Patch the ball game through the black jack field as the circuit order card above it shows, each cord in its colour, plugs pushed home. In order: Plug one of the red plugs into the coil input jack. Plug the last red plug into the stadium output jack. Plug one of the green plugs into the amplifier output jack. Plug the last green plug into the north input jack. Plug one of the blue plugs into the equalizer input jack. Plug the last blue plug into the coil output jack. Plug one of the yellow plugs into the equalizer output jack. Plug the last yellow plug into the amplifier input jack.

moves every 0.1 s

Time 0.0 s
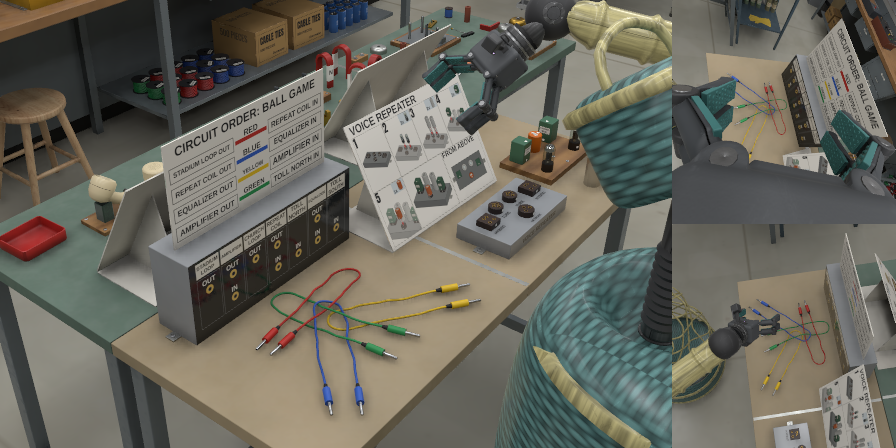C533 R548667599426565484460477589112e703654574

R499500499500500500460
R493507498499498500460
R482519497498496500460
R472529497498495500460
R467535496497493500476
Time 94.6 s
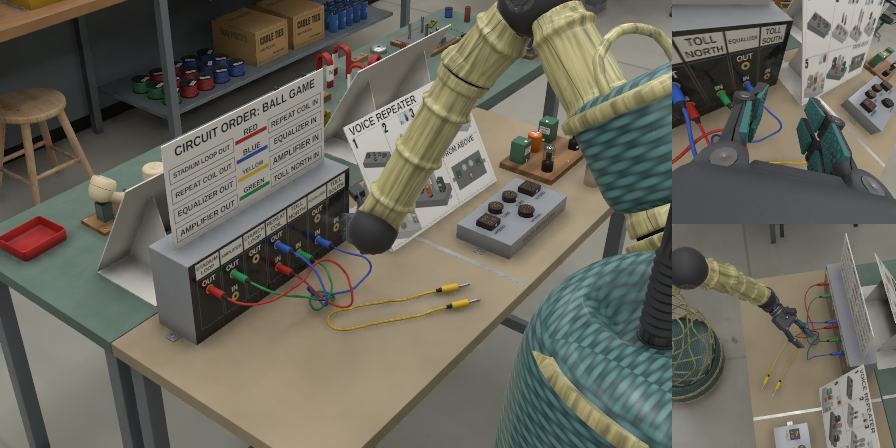C533 R515741617500553585600500500050e572605559

R525501503499520500500
R524501503499520500500
R524501502499520500500
R524501501499520500500
R524501502499520500500
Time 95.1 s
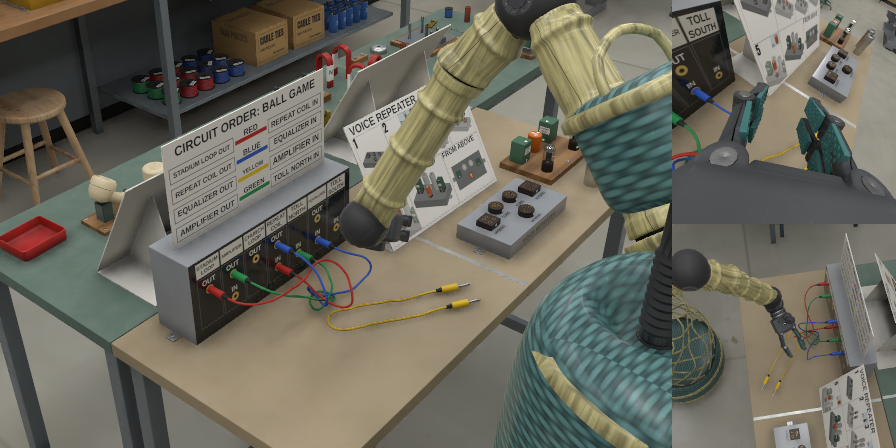C533 R529742618529554579594501465050e572606561

R524501502499520500500
R523501502499520500500
R523502501500519500500
R523503501500519500500
R522504501499519500500
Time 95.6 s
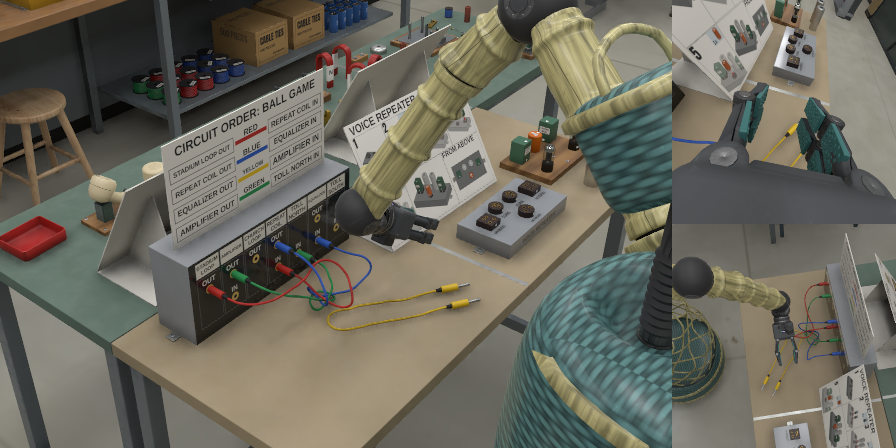C533 R541743619555555563575501434050e574610565

R520506502499520500500
R519508501499520500500
R516511501499519500500
R514516500500519501500
R512523501500518501500
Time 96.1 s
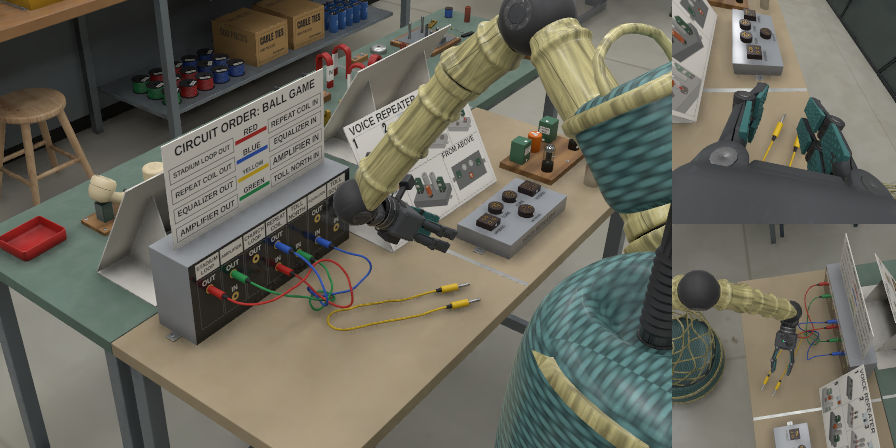C533 R551747620572557541550500413050e576618572

R511529501500515500500
R509530501500509500500
R506527501
R503519501
R501511499
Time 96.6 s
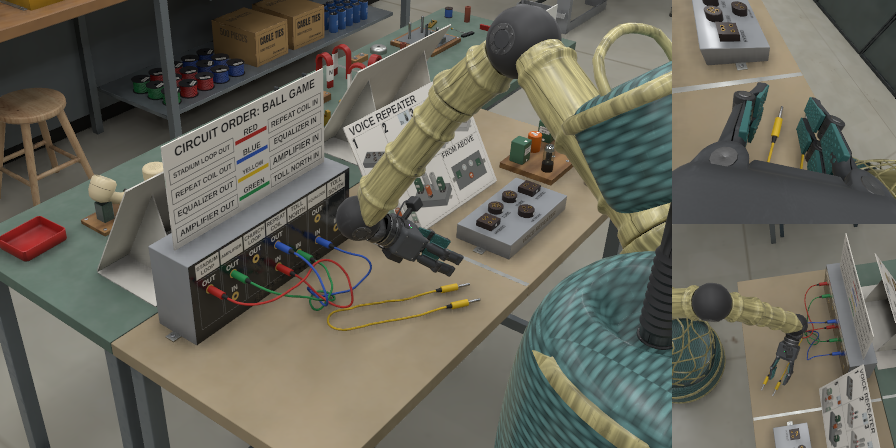C533 R556762620578557527533500405050e573630578

R500504499
hold
hold
R501510499500501500486
R502521498500503500500
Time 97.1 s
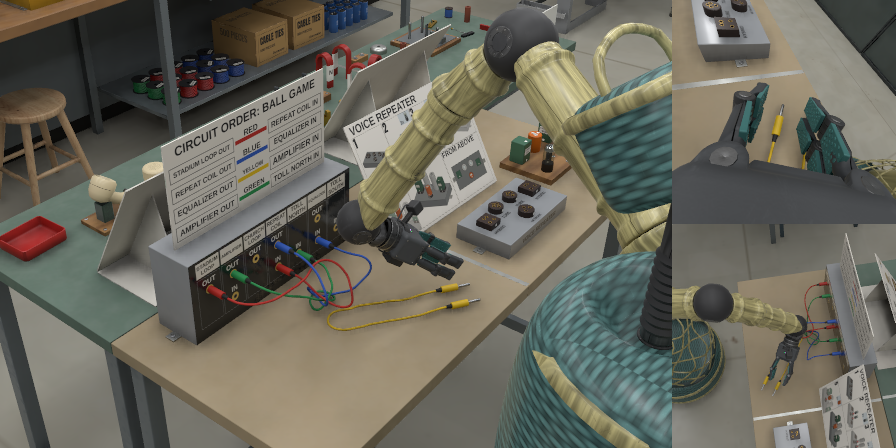C533 R556765620578557527532500405045e572632579

R503525498
R502521499500501500500
R501517499
R499512499
R499509499
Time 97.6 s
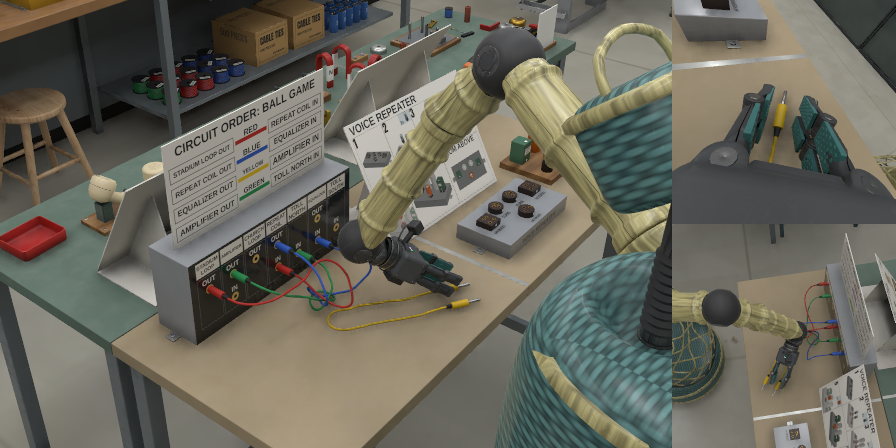C533 R557776619579557525530500405036e569640581

R500505500
R500502500
hold
hold
R501500500
R501499500
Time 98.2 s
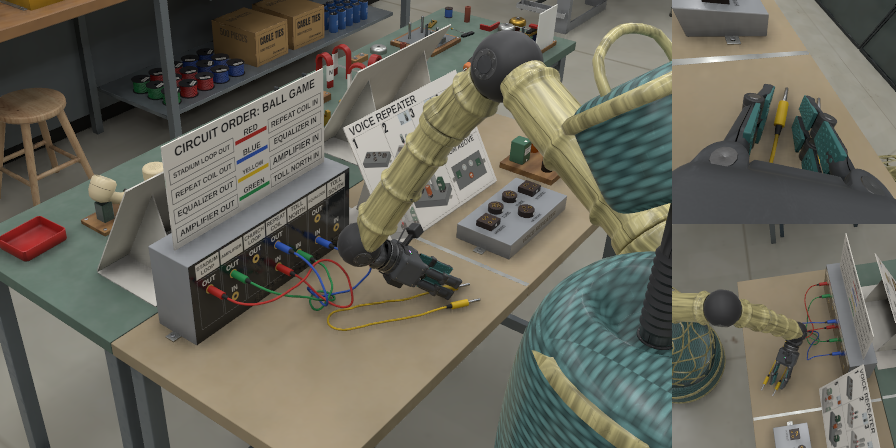C533 R557777619578557525530500405036e569641582

hold
hold
hold
R500499500500501500500
R501499500
hold
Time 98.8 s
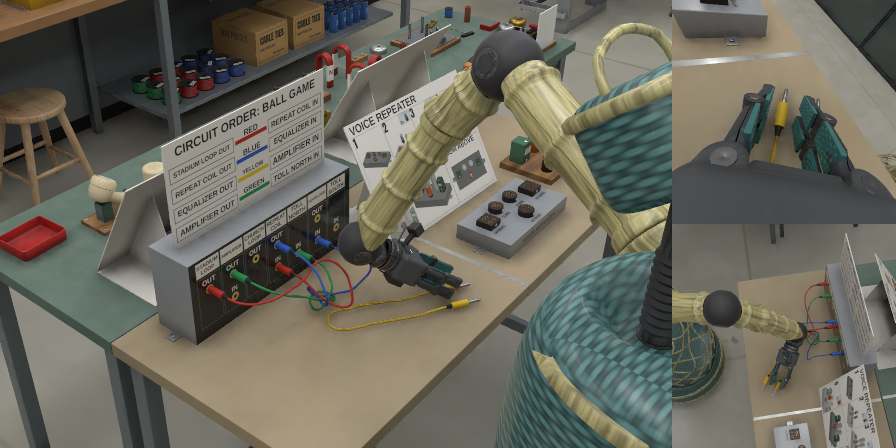C533 R557777620579557524529500404036e569641582

hold
hold
R500499500500500500464
hold
hold
hold
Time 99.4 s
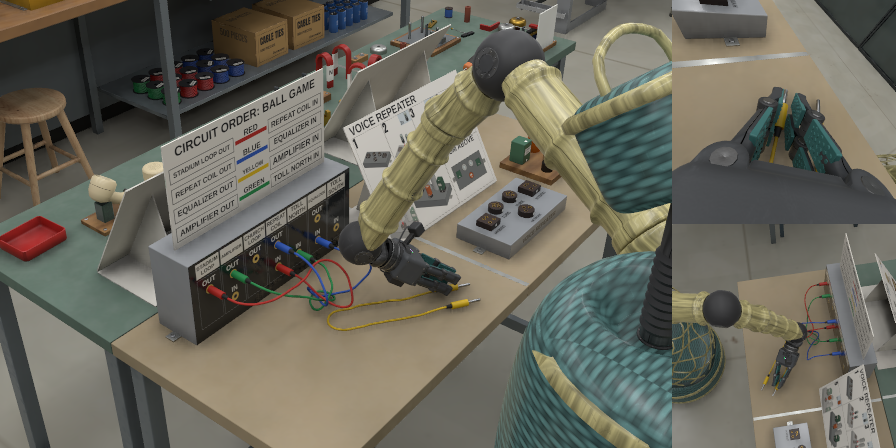C533 R557777620579557524529500404014e569640582

hold
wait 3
R497483498
R494465498500499500500
R492457498500493500500
R492461499500488500500
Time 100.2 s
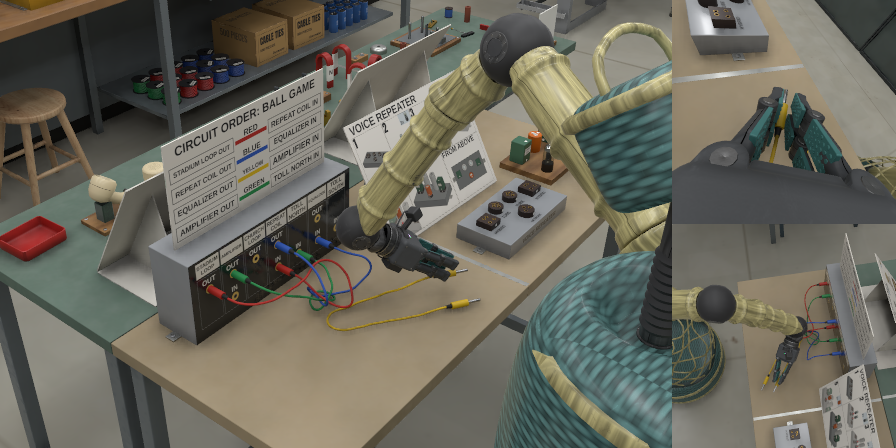C533 R555765619577557528534500406014e572631578

R491472501500484500500
R491482503500482499500
R491487504500481499500
R491489503500481500500
R490490503501481501500
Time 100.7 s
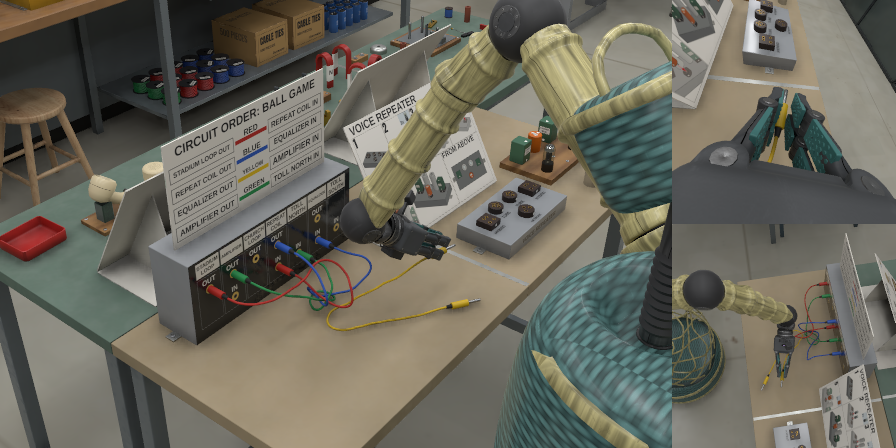C533 R551755621566557549560499420014e573619571

R488491503500480500500
R487492504500480500500
R487494504500481500500
R486494504500481500500
R485495504500481500500
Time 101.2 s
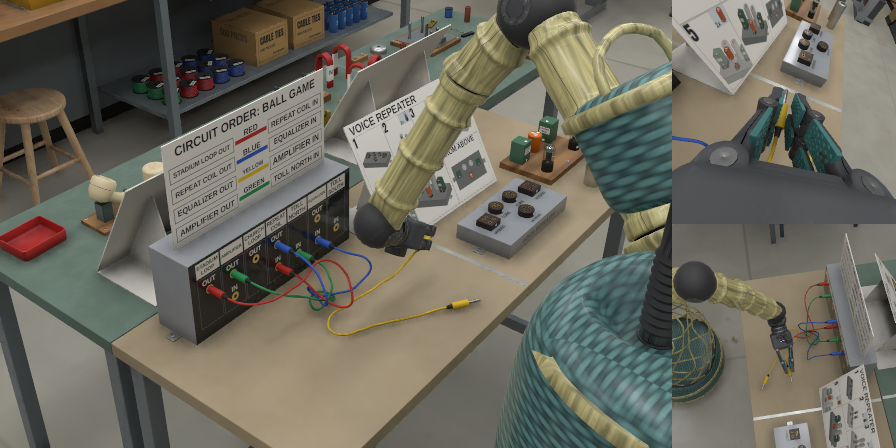C533 R543751623542557571586499450014e574612566

R485496504500481500500
R485496504500480501500
R485496504500480501500
R485496504500481500500
R484496504500481500500
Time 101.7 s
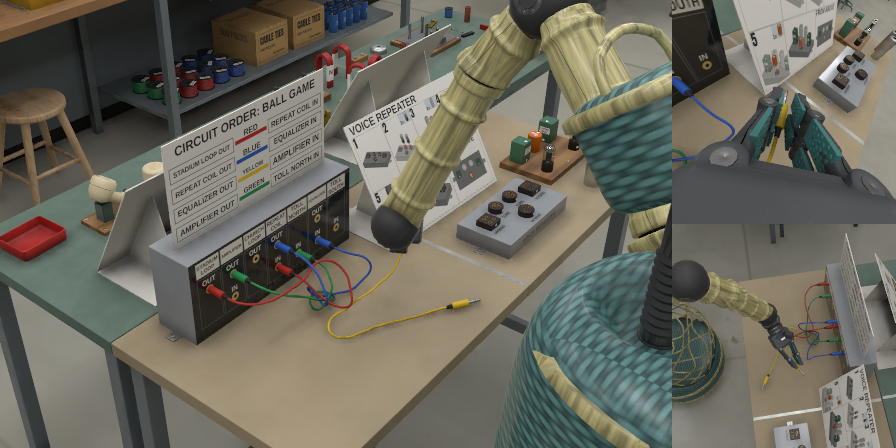C533 R535749625513557581599499484014e579608565

R484496505500481500500
R485496504500481501500
R485496504500480501500
R485496505500480500500e521499507
R485496504500481500500e522500508
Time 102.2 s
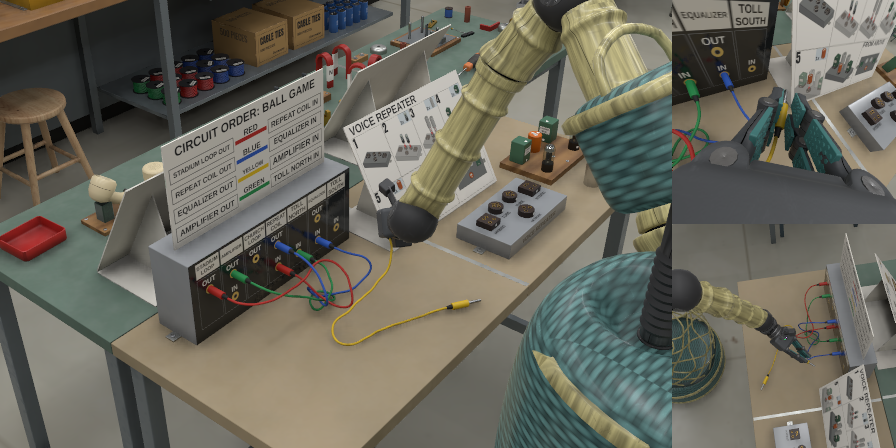C533 R526747628484558580598499520014e588606568

R485496503500481501500e526502511
R485496504500480501500
R485496505500480500500
R485496504500480500500
R485495503500481501500
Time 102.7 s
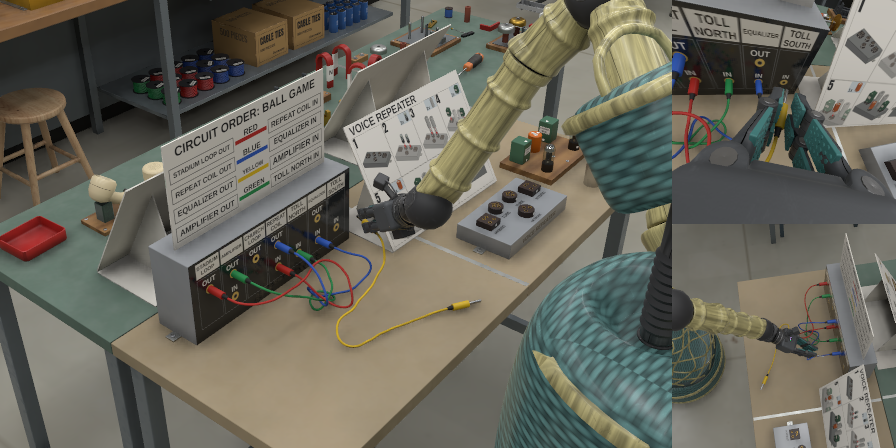C533 R517745630456558569584499554014e602608574

R485495504500481501500
R484499506500480500500e533517518
R483505507499482500500e529524520
R483515509499488501500e514528520
R485521511500495501500e498527517
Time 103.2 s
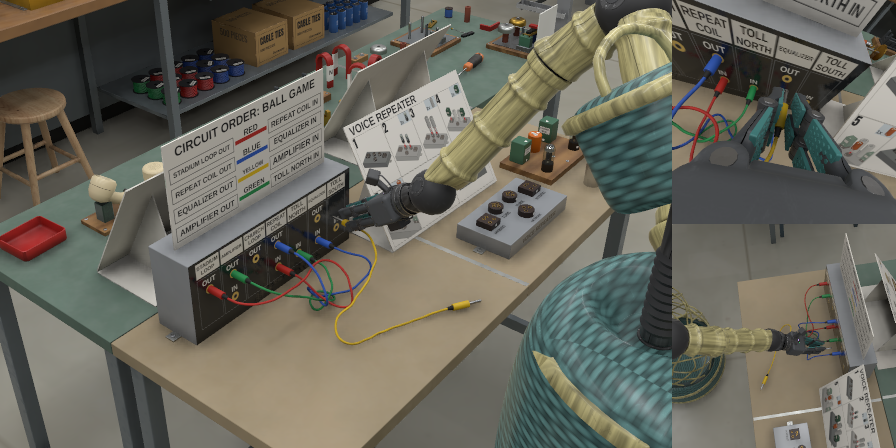C533 R508747633437558552564500577014e615618583

R488515511e492519511
R490505508
R493499505
R495499503
hold
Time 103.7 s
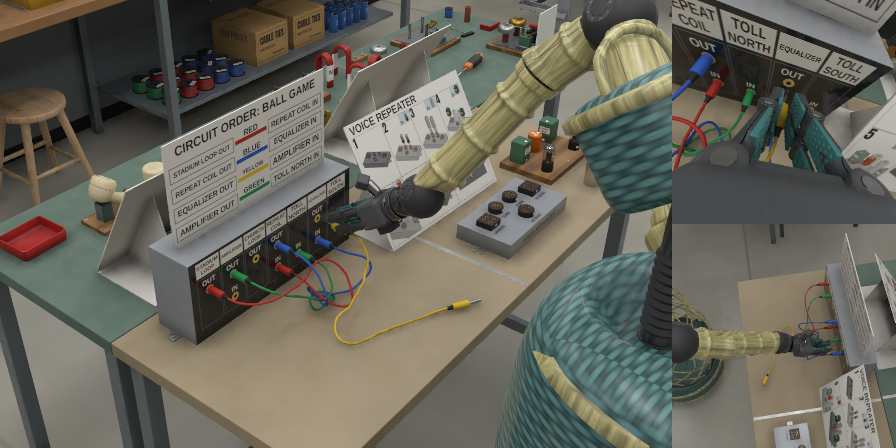C533 R504751637436558551563500578014e612623586

R499500501
hold
hold
R497500502
R495500504
